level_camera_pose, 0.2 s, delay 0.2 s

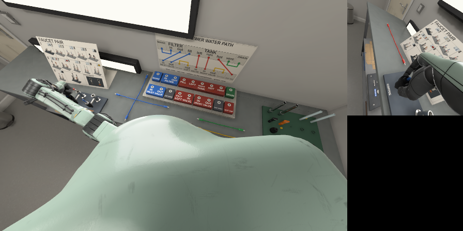R -684 651 416, 0 100 0, -50 0 87, 19, tips 19 31 149, 20 83 151, 8 53 87, -13 49 78. Base. Camera 1641, 0 91 41, 100 0 0
R329663354500600500450500587019t500500500i500500500m500500500r500500500 B500500500

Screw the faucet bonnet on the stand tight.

R329663354500600500450500587017t482502500i518497500m500500499r500500499
